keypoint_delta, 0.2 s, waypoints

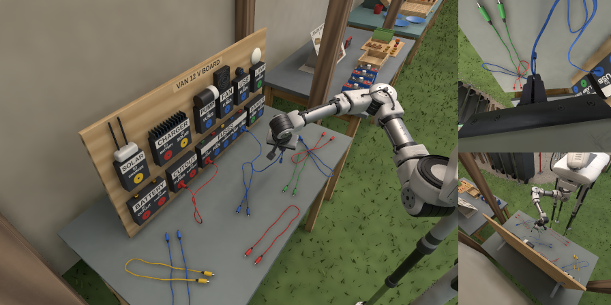R 209 777 854, 19 86 47, -93 1 35, 2. Base. Camera 946, -1 68 73, 100 1 0

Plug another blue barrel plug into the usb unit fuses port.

R489527492495501501503501498 B500500500
